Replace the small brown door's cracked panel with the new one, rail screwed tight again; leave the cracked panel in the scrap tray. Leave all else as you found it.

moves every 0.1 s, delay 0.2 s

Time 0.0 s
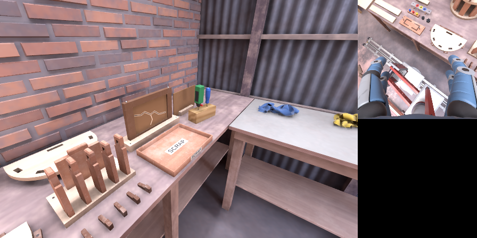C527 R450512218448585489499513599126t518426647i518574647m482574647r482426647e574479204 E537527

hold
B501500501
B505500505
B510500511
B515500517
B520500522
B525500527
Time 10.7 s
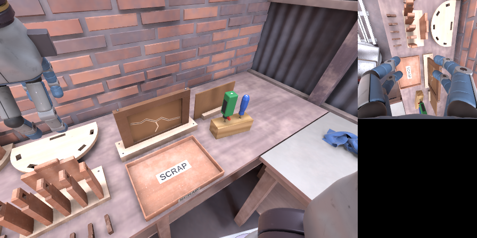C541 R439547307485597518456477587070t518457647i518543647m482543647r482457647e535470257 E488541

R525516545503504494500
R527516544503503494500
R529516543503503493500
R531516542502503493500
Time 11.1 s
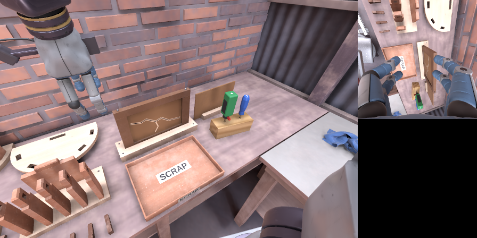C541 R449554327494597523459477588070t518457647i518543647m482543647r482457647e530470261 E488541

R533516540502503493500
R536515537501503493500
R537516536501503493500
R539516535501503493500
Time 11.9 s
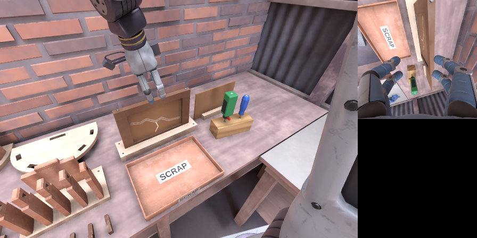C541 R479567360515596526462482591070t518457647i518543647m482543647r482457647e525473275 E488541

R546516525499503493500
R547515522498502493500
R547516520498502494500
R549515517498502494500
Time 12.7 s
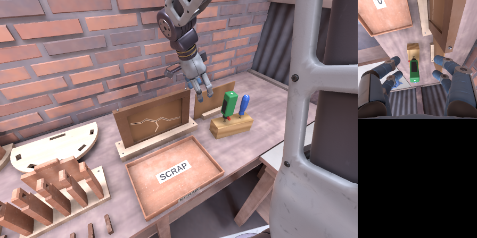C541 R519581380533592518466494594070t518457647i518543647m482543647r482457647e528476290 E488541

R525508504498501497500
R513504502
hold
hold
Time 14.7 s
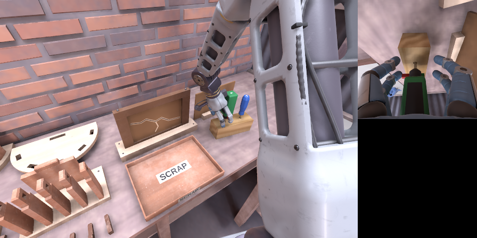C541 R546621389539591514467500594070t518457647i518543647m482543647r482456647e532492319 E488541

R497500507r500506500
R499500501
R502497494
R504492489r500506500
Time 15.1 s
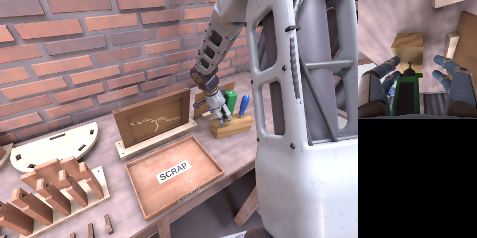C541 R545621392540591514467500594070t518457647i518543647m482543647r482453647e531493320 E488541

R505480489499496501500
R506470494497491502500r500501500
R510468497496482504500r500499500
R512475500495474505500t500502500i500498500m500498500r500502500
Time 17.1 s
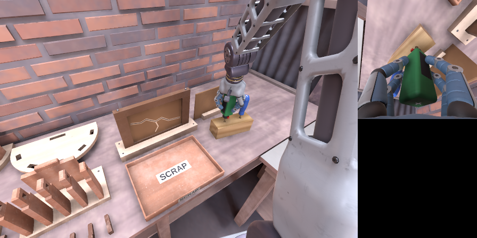C541 R551606390511597524409500542032t518476647i518524647m482523647r482475647e543482304 E488541

Rt500499500m500495500r500505500
Rt500501500i500498500m500499500r500501500
Rt500512497i500484495m500486495r500514495
Rt500520493i500473489m500475489r500525489
R500498500t500521491i500470486m500471486r500529486
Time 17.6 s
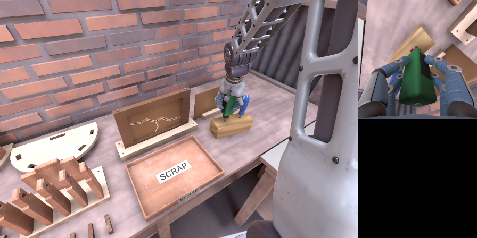C541 R551606390511597524409500542030t518476647i518523647m482520647r482479647e543482304 E488541

R500490500
R500479500t499521491i500468485m500471485r500529486
R500468500t499523490i500465482m500468483r500533483
R500461500t499526488i500462479m500464480r500536480
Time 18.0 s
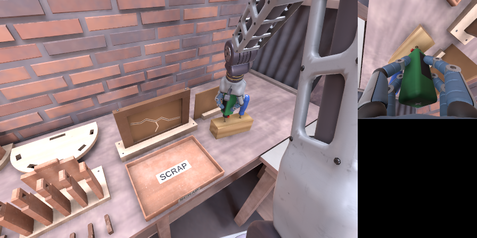C541 R551604390511597523409500542025t519480646i518521647m482517646r482482646e543481303 E488541

R500462500i500461478m500464479
R501468500
R501481500t499526487
hold
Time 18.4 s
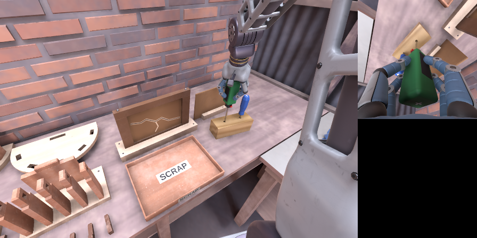C541 R551589390511597524409500542024t519480646i518520646m482517646r482483645e543478295 E488541

hold
hold
R491490501500496500500
R483481503499492500500
R476473504499487500500
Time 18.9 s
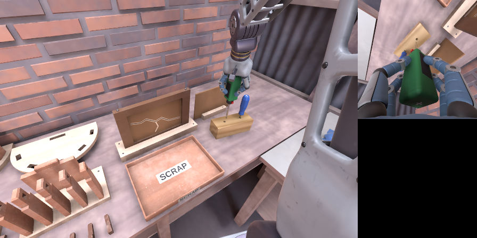C541 R551586390511597524409500542024t519481646i518520646m482517646r482483645e543477293 E488541

R472471505498484500500i500460477
R471469504498482501500
R473471505499481501500
R475473504499481501500
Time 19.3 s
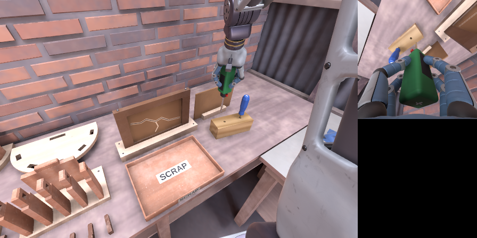C541 R542576391507597524403500526024t519481646i518520646m482517646r482483645e541475290 E488541

R474474504499481501500
R475474504500481501500
R475474504500481501500
R474474505500482501500
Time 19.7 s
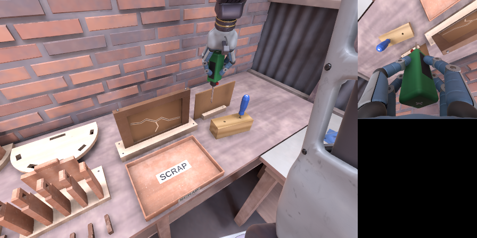C541 R530565393499597523400499498024t519481646i518520646m482517646r482483645e539475288 E488541

R473474505501482501500
R471473505501482501500
R470474505501482501500
R471479505501485501500
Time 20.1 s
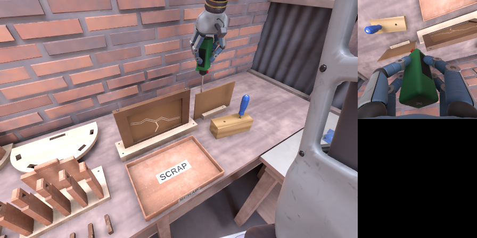C541 R519554395492597522404498471024t519481646i518520646m482517646r482483645e537475288 E488541

R475484504502489501500
R483496503501494501500
R492506501501497501500
R498508500i501460476m501464479r501535481
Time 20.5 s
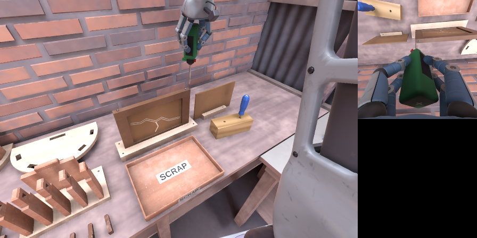C541 R507545397486597521413498451024t519481646i518520646m482517646r482483645e534476290 E488541

hold
hold
hold
R501501497
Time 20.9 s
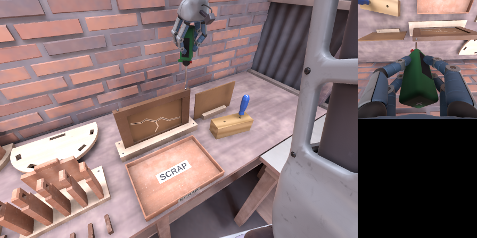C541 R505547397485596522414498449024t519481646i518520646m482517646r482483645e534476291 E488541

R501502494
R501502495
R500502498i501460476m501464480r501534482
R500503500
R500503500
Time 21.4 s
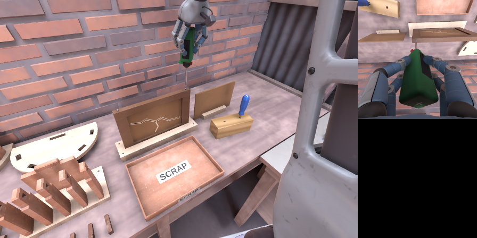C541 R505548396485596522414498449024t519481646i518520646m482517646r482483645e534476289 E488541

R500503500
R500503500
R500504500
R500505500
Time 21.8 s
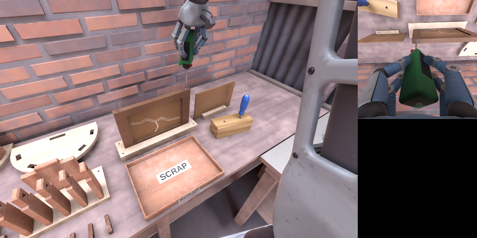C541 R505550396485596521414498449024t519481646i518520646m482517646r482483645e534476289 E488541

R501506500
R501508500
hold
hold
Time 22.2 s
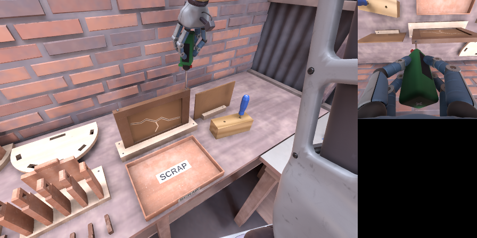C541 R505551396484596522414498449024t519481646i518520646m482517646r482483645e534476290 E488541

Ri501460476m501464480r501534482
Ri501460476m501464480r501534482
Ri501460476m501464480r501534482
Ri501460476m501465480r501534482
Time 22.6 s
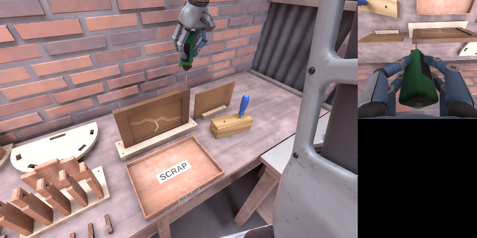C541 R505551396484596522414498449024t519481646i518520646m482517646r482483645e534476289 E488541

Ri501460476m501465480r501534482
Ri501460476m501465481r501534483
Ri501460476m501465480r501534482
Ri501460476m501465481r501534483
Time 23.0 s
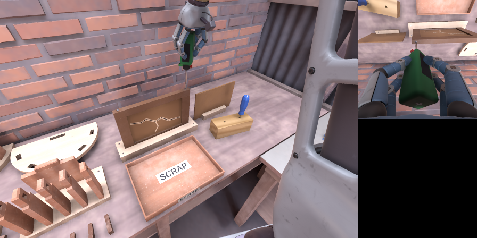C541 R505551396484596522414498449024t519481646i518520646m482517645r482483645e534476289 E488541

Ri501460476m501465481r502534483
R499508500i501460476m502465481r502534483
Ri500462479m500464480r500535480
hold
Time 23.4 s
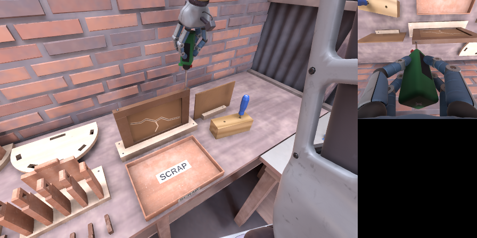C541 R505550396484596522414498449024t519481646i518520646m482517645r482483645e534476289 E488541

hold
R500508500
hold
hold
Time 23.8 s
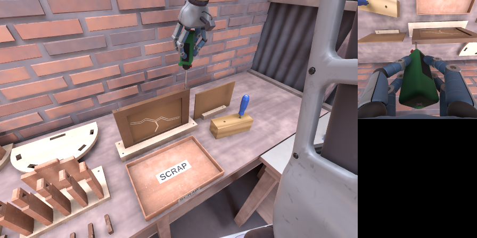C541 R505550396484596522414498449024t519481645i518520646m482517645r482483645e534476289 E488541

hold
hold
R500507500
hold
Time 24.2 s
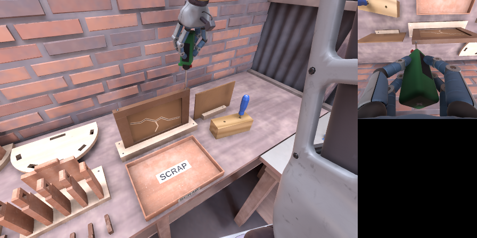C541 R505550396484596522414498449024t519481645i518520646m482517645r482483645e534476289 E488541

hold
R500507501
hold
hold
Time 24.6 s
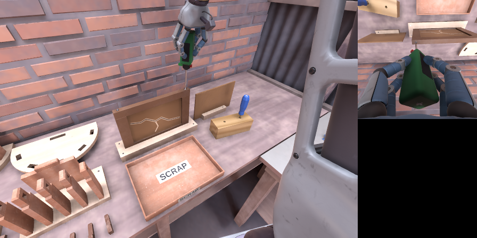C541 R505550396484596522414498449024t519481645i518520646m482517645r482483645e534476289 E488541

R500507500
hold
hold
hold
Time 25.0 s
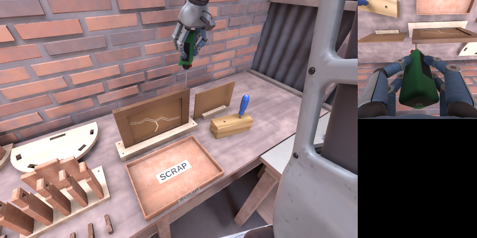C541 R505550396484596522414498449024t519481645i518520646m482517645r482483645e534476289 E488541

hold
hold
hold
hold
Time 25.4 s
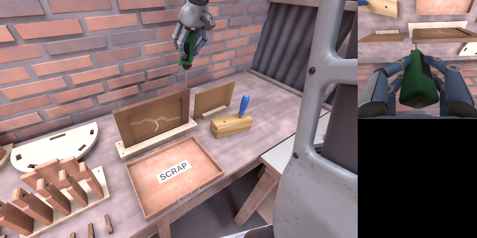C541 R505550396484596522414498449024t519481645i518520646m482517645r482483645e534476289 E488541

hold
hold
hold
hold
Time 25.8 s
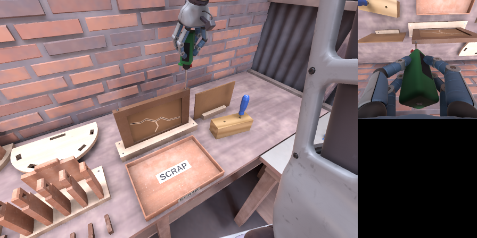C541 R505550396484596522414498449024t519481645i518520646m482517645r482483645e534476289 E488541

R500502502498500499500
R499496502
R498490502
R496484498
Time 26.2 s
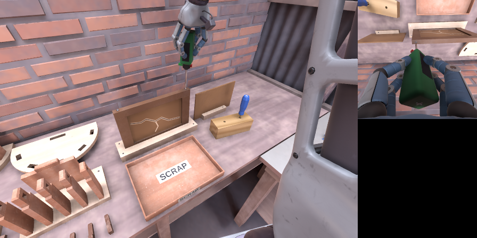C541 R505550396485597521414497449024t519481645i518520646m482517645r482483645e534476290 E488541

R488483493
R477484486
R466486480
R459488476
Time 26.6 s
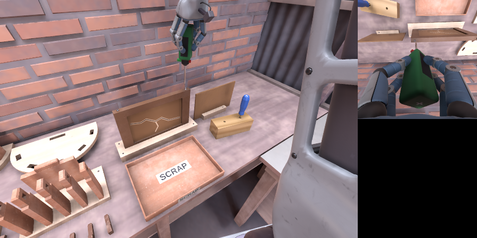C541 R502545395485597520414497449024t519481645i518520646m482517646r482483645e533476289 E488541

R456491474
R455493473
R455495473
R455497474
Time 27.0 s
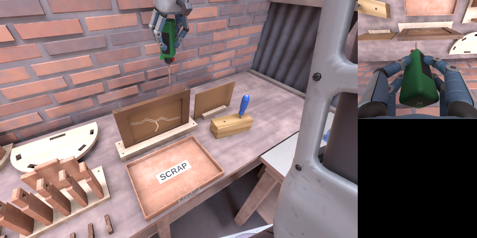C541 R486540385485597520414498449024t519481645i518520646m482517646r482483645e530474283 E488541

R455498474
R455499473
R455501474
R456504475
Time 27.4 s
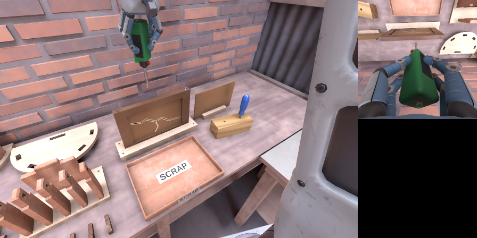C541 R467539374486597520414498449024t519481645i518520646m482517646r482483645e526474279 E488541

R462507478
R470510482
R481513489
R491513495
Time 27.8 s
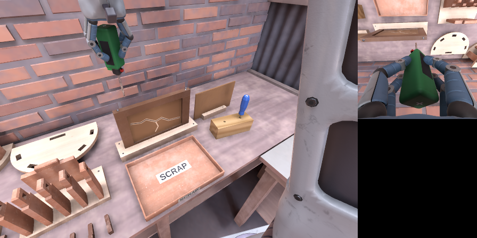C541 R449541363486597521414498449024t519481645i518520646m482517646r482483645e521474278 E488541

R498509499
hold
R501499500
hold
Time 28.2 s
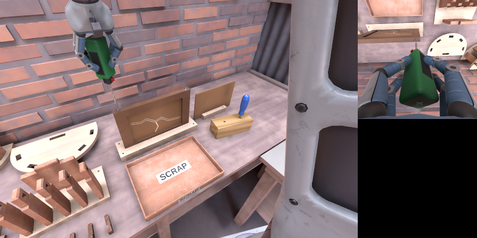C541 R444546360486597520414498449024t519481645i518520646m482517646r482483645e518475278 E488541

hold
hold
R500502497
R501505495
R501505496
